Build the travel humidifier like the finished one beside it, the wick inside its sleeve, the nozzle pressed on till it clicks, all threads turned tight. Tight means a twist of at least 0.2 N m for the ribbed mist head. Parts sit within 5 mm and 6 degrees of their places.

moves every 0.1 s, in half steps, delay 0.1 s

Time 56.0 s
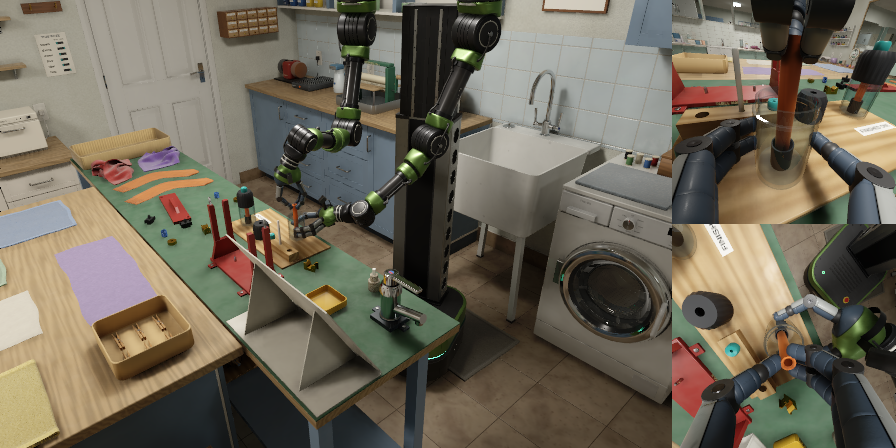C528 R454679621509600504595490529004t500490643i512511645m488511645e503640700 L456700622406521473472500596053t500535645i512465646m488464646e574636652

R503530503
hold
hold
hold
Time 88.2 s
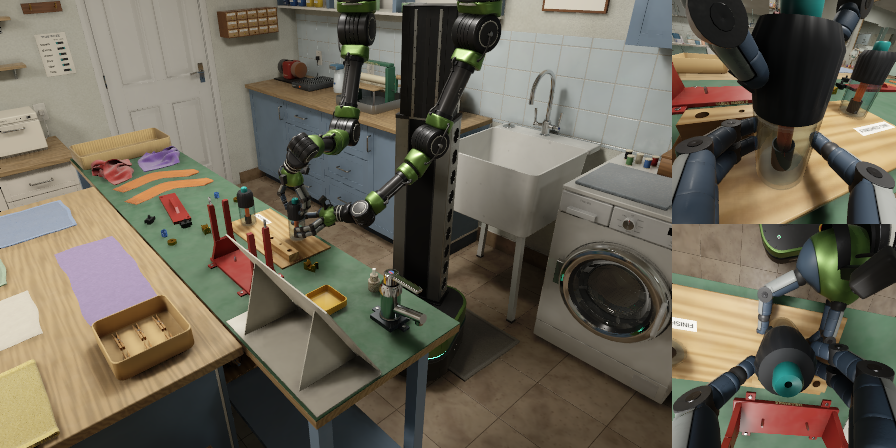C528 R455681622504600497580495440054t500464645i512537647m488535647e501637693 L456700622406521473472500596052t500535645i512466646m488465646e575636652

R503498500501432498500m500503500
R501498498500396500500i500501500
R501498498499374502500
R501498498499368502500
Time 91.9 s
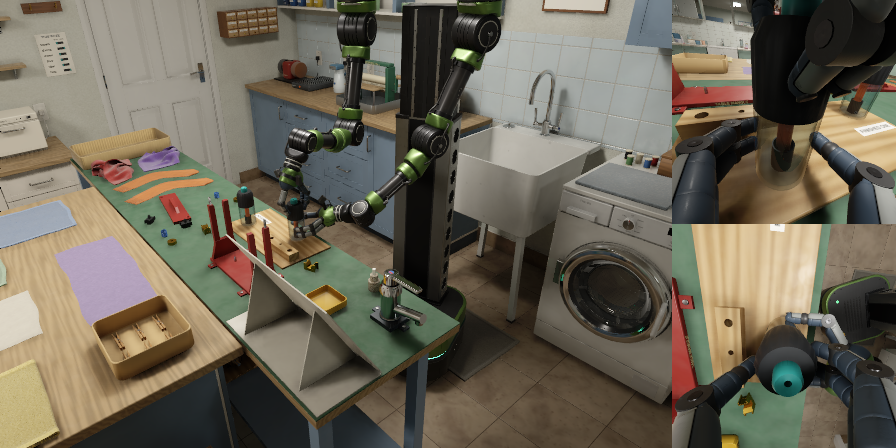C528 R455681622504600504571495571050t500467645i512536646m488533646e505642707 L456700622406521473472500596052t500535645i512466646m488465646e574636652

R501498506500604500500
R501498506500626500500
R502498504500634500500
R502498504500636500500
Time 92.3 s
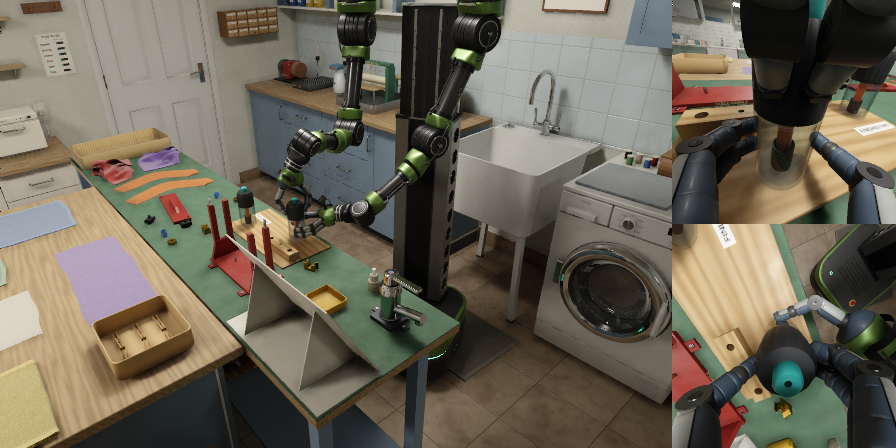C528 R455681622505600501599495515050t500467645i512535646m488532647e504640701 L456700622406521473472500596052t500535645i512467646m488465646e575636652

R502498504501630498500t500513497i500488498m500489498
R502498504501604498500t500505499i500496499m500496499
R502498504501568498500t500499500i500501500m500501500
R503498503503522500500t500498500i500502500m500502500
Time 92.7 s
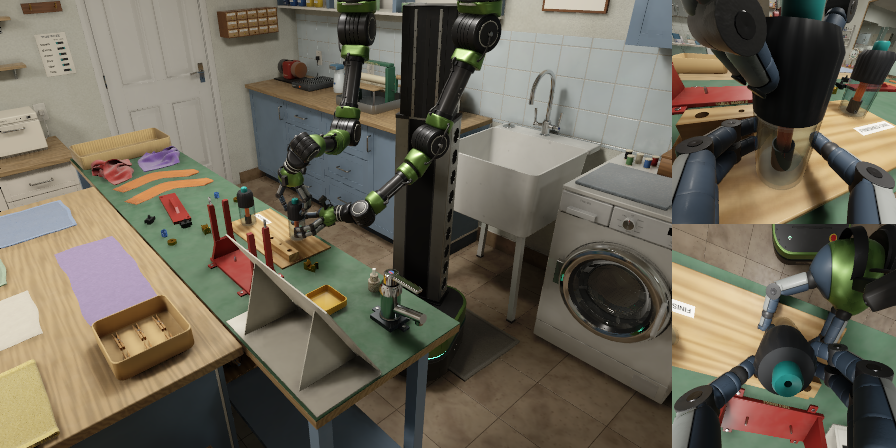C528 R455681622504600497586495450051t500466645i512535646m488533647e501637694 L456700622406521473472500596052t500535645i512466646m488465646e575636652

R503498503501480498500t500497500i500503500m500503500
R503498500500432500500i500503500m500503500
R501498498500396500500t500498500
R501498498499374502500i500500501m500502500
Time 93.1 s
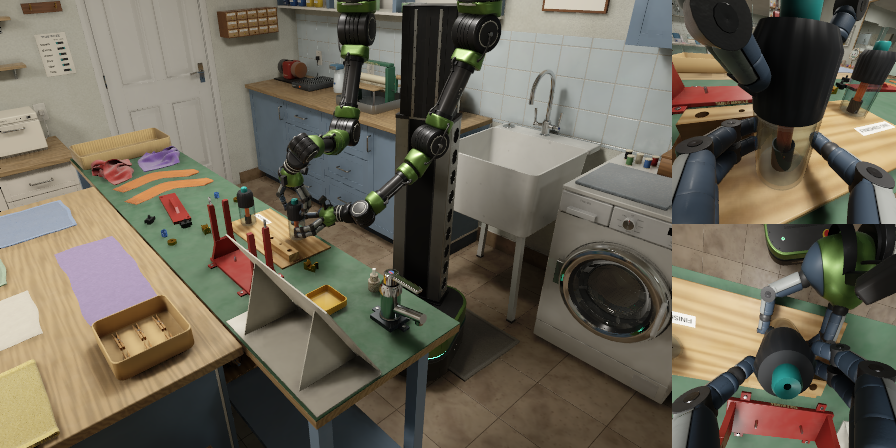C528 R455681623505600498588495453057t500463645i512538646m488536647e502638694 L456700622406521473472500596052t500535645i512466646m488465646e575636652

R501498498499368502500i500499500m500501500
R501498498499366502500m500502500
R503498497499370502500t500504501i500496500m500496500
R501498498499396502500t500505501i500495500m500495500
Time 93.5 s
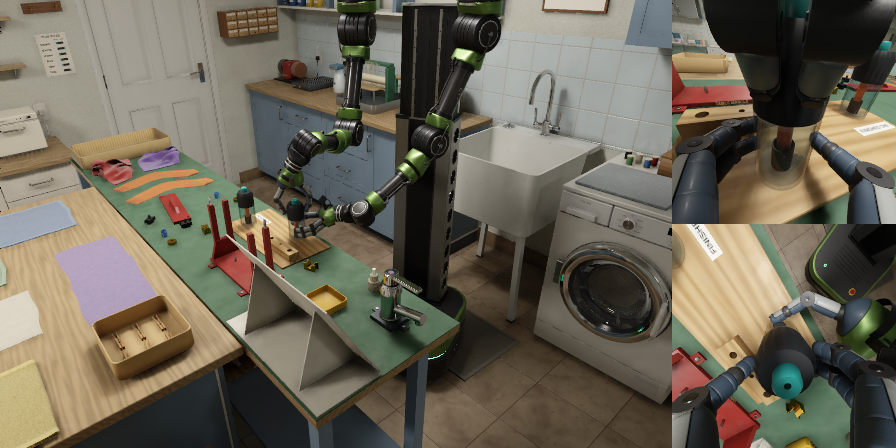C528 R455681622506600502595494531059t500462645i512538647m488537647e505641703 L456700622406521473472500596052t500535645i512466646m488465646e575636652

R501498498497432503500i500495500
R502498501499478502500t500501500i500499500m500499500
R502498501500520500500t500507498i500494499m500495499
R500500503500566500500t500514496i500489498m500489498
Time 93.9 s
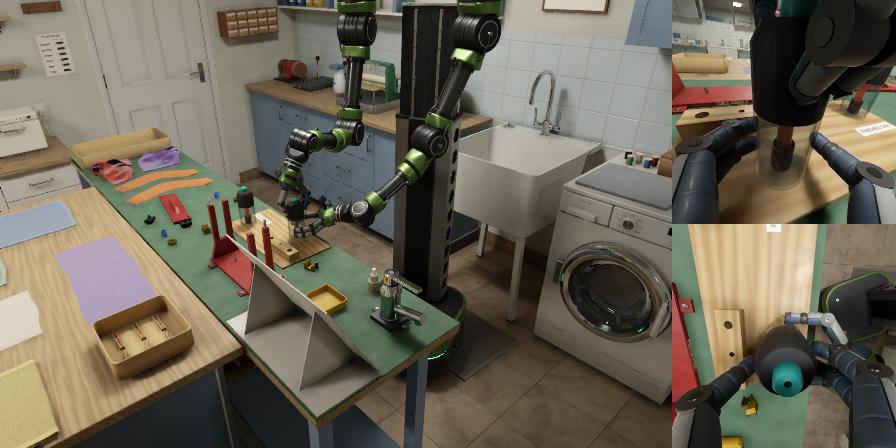C528 R455681622503600504570495571055t500464646i512536647m488535647e505642707 L456700622406521473472500596052t500535645i512466646m488465646e574636652

R500500503500604500500t500519495i500486497m500485497
R501498506500626500500t500517496
R502498504500634500500t500517496i500485497m500485497
R502498504500636500500
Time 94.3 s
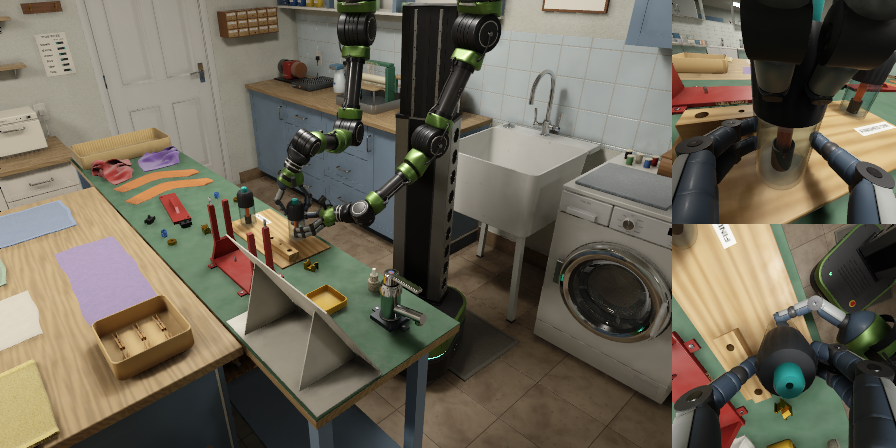C528 R455682622505600502596494526052t500466645i512535646m488535647e505641703 L456700622406521473472500596052t500535645i512466646m488465646e574636652

R502498504500630500500t500513497i500489498m500489498
R502498504502604501500t500505500i500496500m500496500
R503498503502570501500t500499500i500501500m500501500
R503498503500522500500t500498500i500502500m500502500
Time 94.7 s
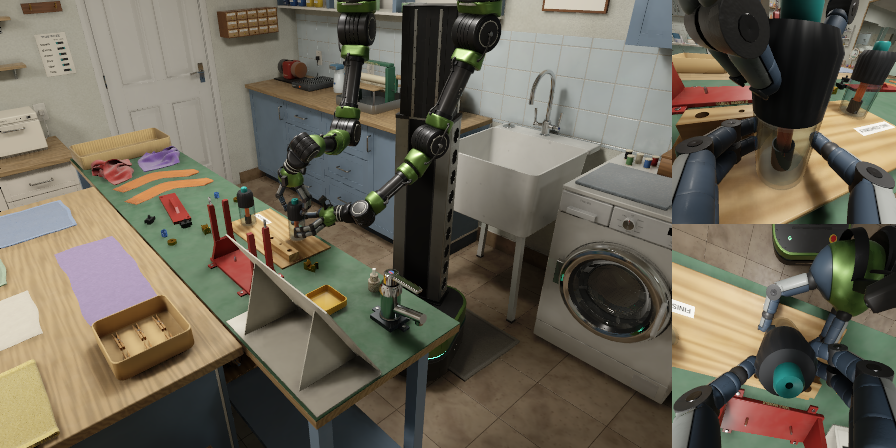C528 R455682622504600497586495450052t500465645i512535646m488535647e501637694 L456700622406521473472500596052t500535645i512466646m488465646e575636652

R502498501500480500500t500498500i500503500m500503500
R503498500500432500500i500503500
R501498498500396500500t500499500i500501500
R501498498500374500500
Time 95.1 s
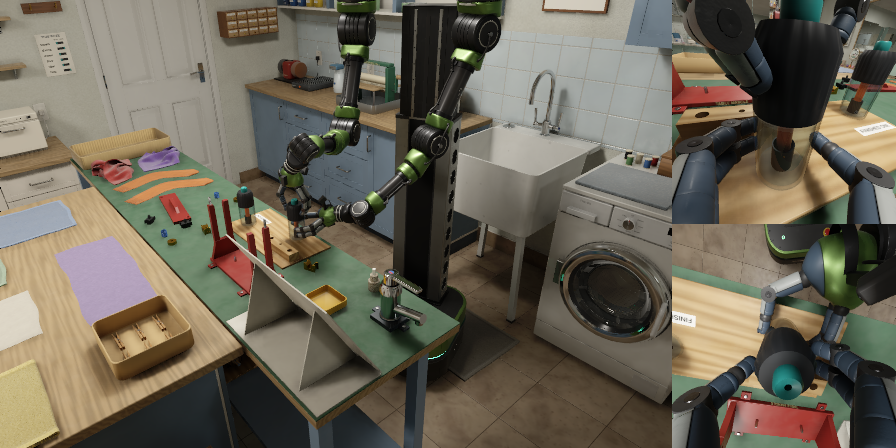C528 R455682622504600498588495453058t500463645i512538646m488537647e502638694 L456700622406521473472500596052t500535645i512466646m488465646e575636652

R501498498500368500500
R501498498499366502500
R503498497499370502500t500504500i500496500m500496500
R501498498497396503500t500505500i500495500m500495500
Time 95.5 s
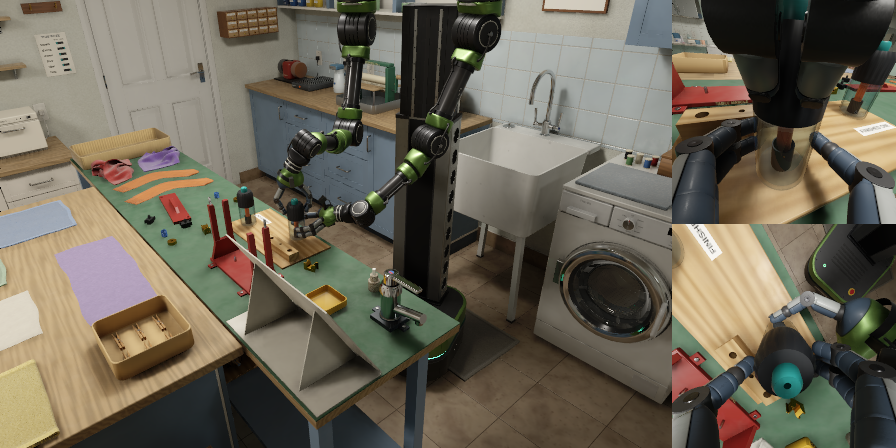C528 R455682622506600503595494530059t500462645i512538646m488538647e505641703 L456700622406521473472500596052t500535645i512466646m488465646e574636652

R501498498497432503500i500495500m500495500
R502498501499478502500t500500501i500500501m500495500
R500498503500520500500t500503500i500497500m500498500
R500500503500566500500t500510498i500492499m500493499
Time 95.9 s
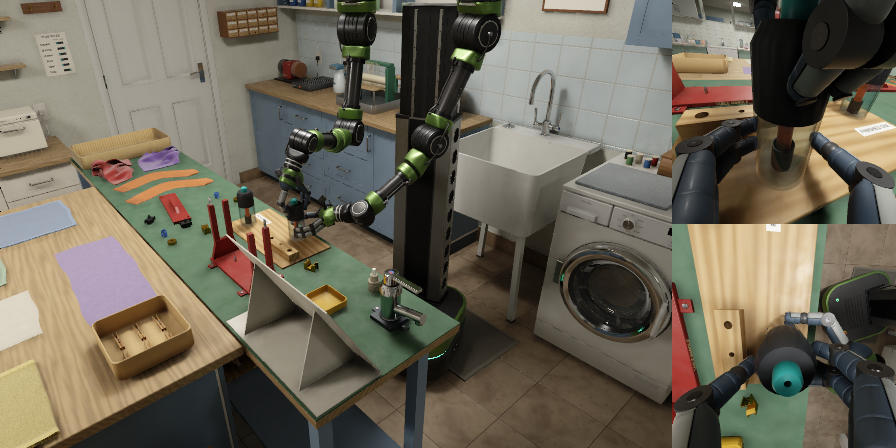C528 R455681622503600504570495571054t500465645i512537647m488534647e505642707 L456700622406521473472500596052t500535645i512466646m488465646e574636652

R502500504500604500500t500517496i500487498m500488498
R502500504500626500500t500518495i500486497m500486497
R502500504500634500500t500518496i500485497m500485497
R502500504500636500500
